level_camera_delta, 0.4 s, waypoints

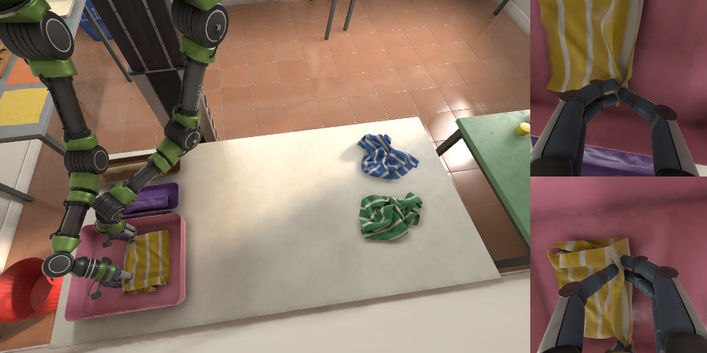R -534 996 61, 14 97 -20, -98 10 -16, 1, tips 0 -8 142, 12 10 145, -12 10 145. L -557 996 219, 14 97 -20, -98 11 -16, 0, tips 0 7 142, 12 -9 145, -12 -8 145. Base. Camera 1057, -1 90 44, 100 1 0

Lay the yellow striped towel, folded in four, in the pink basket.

R466530495501499492499t500510496i500491496m500491497 L465530494501499493500t500490495i500510496m500508497 B500500500
